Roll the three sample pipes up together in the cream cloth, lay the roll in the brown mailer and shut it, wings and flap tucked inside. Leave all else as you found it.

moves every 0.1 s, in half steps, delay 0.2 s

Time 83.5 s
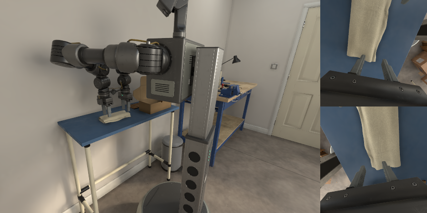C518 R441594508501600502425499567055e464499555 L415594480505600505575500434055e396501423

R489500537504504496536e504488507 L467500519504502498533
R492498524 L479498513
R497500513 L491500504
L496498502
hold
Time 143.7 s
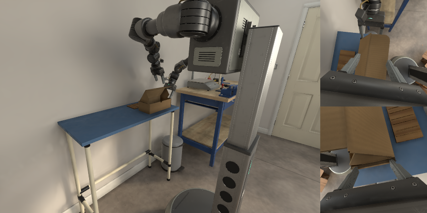C518 R516588585465586463426500568090e584487582 L502549558526589537569510428075e471468473

hold
hold
hold
hold
hold
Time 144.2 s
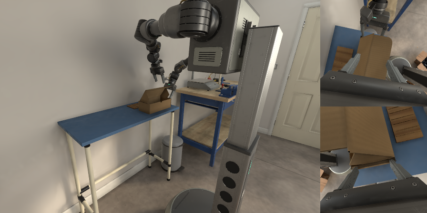C518 R516588585465586462426500568090e584487582 L502549560526591533573503432075e478468477

L496502506
hold
hold
L496502502
hold
hold
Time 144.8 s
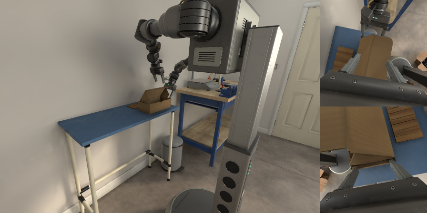C518 R516588585465586462426500568090e584487582 L502549560526591533573504432075e478468477

L503514501
L505526497
L508542494499502498500
L509548491e498524496
L509548491502502499500
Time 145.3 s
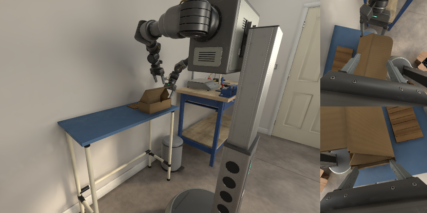C518 R516588585465586462426500568090e584487582 L502552560526591533573504432075e478470477

L510542493503500501500
L509540491504500503500
L511538490
L507538492504500504500
L504540498506500508500
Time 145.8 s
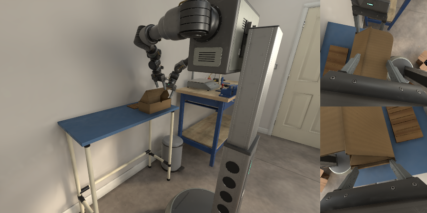C518 R516588585465586463426500568090e584487582 L505562557526590534572505431075e477476476

L494538505511500513500
L487536513511500513500
L479534520507500510500
L474532524
L471526528
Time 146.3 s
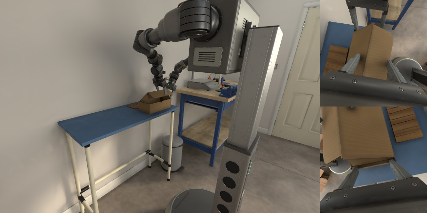C518 R516588585465586463427499568090e584487582 L506571556520589540572515432076e476483475

L470522529
L474518524
L480512519
L487508511
hold
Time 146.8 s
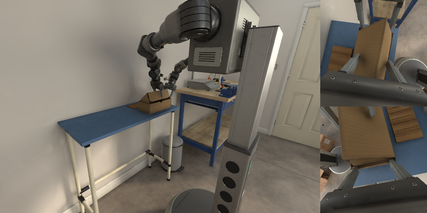C518 R516588585465586463427499568090e584487582 L500577562518589541571517432076e482488477

hold
L496504504
hold
L497506504503500501500
L498508501
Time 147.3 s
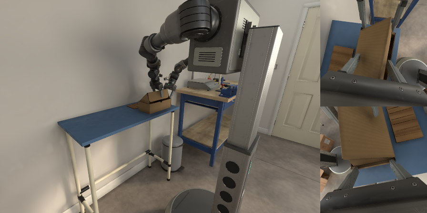C518 R516588585465586463427499568090e584487582 L499578563518589541571517432076e484489478

L502514499504500503500
L504518496505500506500
L506518495506500508500
L504516496506500508497
R502512499 L502514499505500506508
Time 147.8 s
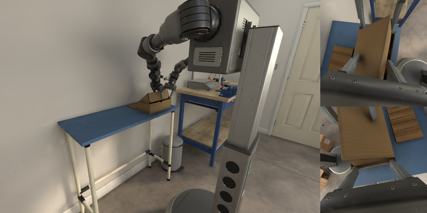C518 R516588585465586463427500568090e584487582 L500580562516588544571521433076e482490477

R503504501
R505490502 L500508500
R508472503502502499500
R509452496502498499500
R513440476503488496500e522456513
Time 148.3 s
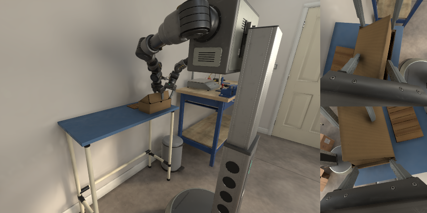C518 R517586585465586463427500568090e585486582 L500581561512587548570527434076e480491475

R504440449504482496500e513452509
R487450421506486495500
R472462409506498495500
R463476409505512493500
R470494428504518494500
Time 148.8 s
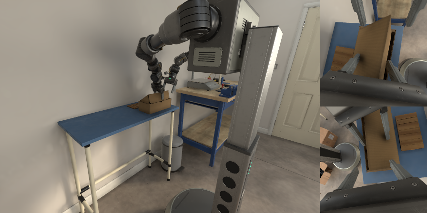C518 R517572573471589464421499561090e589475585 L500581561512587548570527434076e480491475

R485510452501514497500
R501524475500506500500
R509528487
R510526493
R508524494
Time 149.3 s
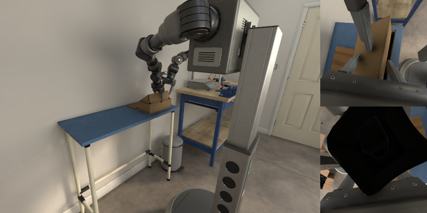C518 R513573558470590470428499569090e586475584 L501582561512587547570527434076e480491475

R506518495 L497500504500500500490
R505512497 L497498504
hold
L500498500499500498508
hold
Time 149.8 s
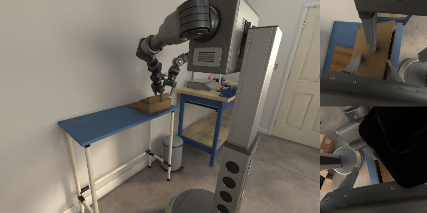C518 R514576557469590470428498569090e587478584 L500582561512588547570526433067e480491475

hold
hold
hold
R504510498 L499496503501500502519
R505516497 L500490500e496486502
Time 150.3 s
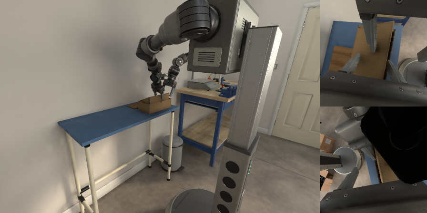C518 R514576557469590470428498569090e587478584 L501582561513588546570525433076e480491475

R505522497 L502476499e491476500
R507526496 L504462498e486468498
R506530495 L501444497e480456496
R505530497 L497434495499500498500e474452493
R504528498 L486440476496500497500e462450483
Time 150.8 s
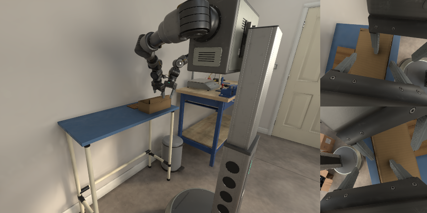C518 R515580556470590469427499569090e587480584 L501576561512588547570526433095e478487475

R502528499 L477462449491500496500
R500524500 L463480427487500493500
R500518500 L453492411484500490500
L451496406484500490500
L452498403482500491500e442476442
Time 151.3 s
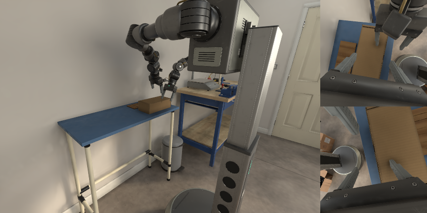C518 R516586556470590469427499569090e586485583 L495565549515590541571519432095e468476469

L453500403482498491500
L455498406482498491500
L462498425485500492500
L470500445490500494500
L486502471494500496500
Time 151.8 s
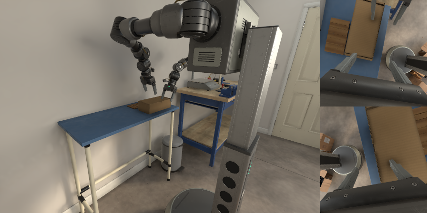C518 R516587556470590469427499569090e586485583 L483564525522593528573504432095e453471454

L496500491
L500500500
hold
hold
hold
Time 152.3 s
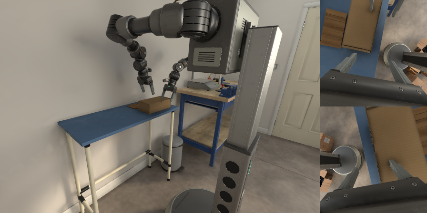C518 R516587556470590469427499569090e586485583 L481564520524594525573500431095e449471449

hold
L502500499
hold
hold
hold
R500496500e496490500
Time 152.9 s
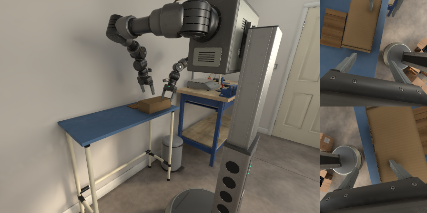C518 R516587556470590469427499569090e586485583 L481564520524594525573500431095e449471449

R501488502
R504474504
R513462512501500497500
R523452524503500496500
R533448535504500496500
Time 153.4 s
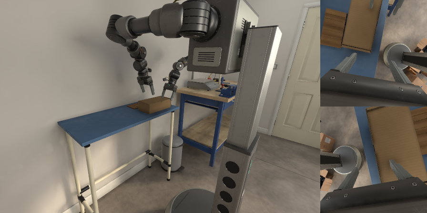C518 R516584557470590469427500569090e586483583 L481564520524594525573500431095e449470449

R543448546504500496500
R548450552504500496500
R548452552504500496500e544454512
R545454549504500496500e540456509
R533466535503500496500e530468505
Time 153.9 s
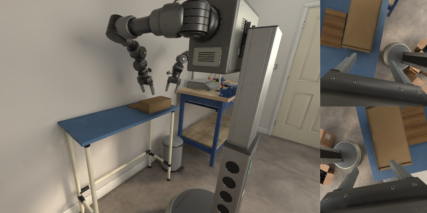C518 R526571567473593473428499569090e596473587 L481564520524594525573500431095e449470449

R522478522503500496500
R510490511 L499500498
R502496504
hold
hold
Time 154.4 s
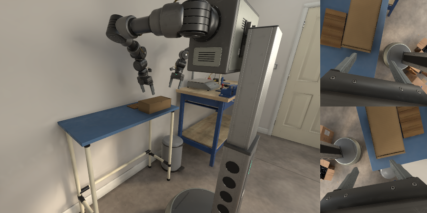C518 R533564574476594475428500569090e602465588 L481564520524594525573500431095e449470449

hold
hold
hold
hold
hold
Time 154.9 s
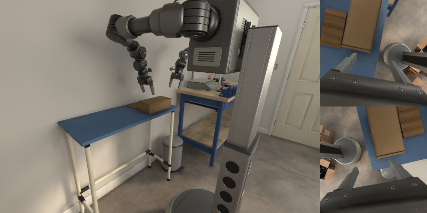C518 R533564574476594475428500569090e602465588 L481564520524594525573500431095e449470449

hold
hold
hold
hold
hold
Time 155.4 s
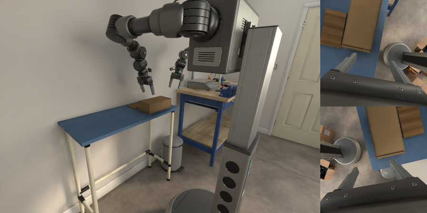C518 R533564574476594475428500569090e602465588 L481564520524594525573500431095e449470449

done
